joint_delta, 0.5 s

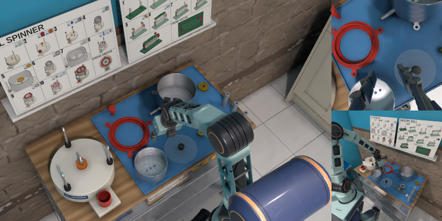R joints -11 13 -30 126 8 28 6, 444 -138 135, 22 -12 -97, -50 -86 0, 53. Torso joints 303. Base. Camera -3 526 1445, 32 -48 -82, -78 -62 6

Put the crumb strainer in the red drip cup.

R710603527395609583282517
